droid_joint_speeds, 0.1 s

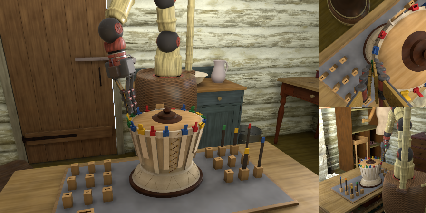R joints 51 14 32 93 17 44 -12, 410 -380 290, 13 15 -98, 77 61 20, 2. Torso joints 410. Base. Camera 1141 -642 551, -84 44 -32, 47 88 0

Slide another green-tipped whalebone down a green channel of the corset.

[0.01, -0.03, -0.01, 0.01, 0.00, 0.04, 0.00, 0.90, 0.000, 0.000, 0.000, 0.00]
